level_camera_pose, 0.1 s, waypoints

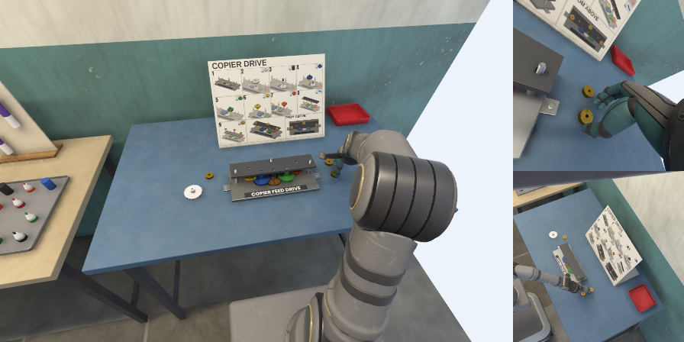R 268 543 523, 0 100 0, 31 0 95, 36, tips 12 15 104, 20 64 105, 6 63 105. Base. Head -9 47. Camera 573, 0 73 69, 100 0 0
R567636381500600500531500595036t500500500i500500500m500500500 B500500500 E500500

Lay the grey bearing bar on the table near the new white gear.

R562623381500600500530500595066t500484500i500515500m500516500 E499499
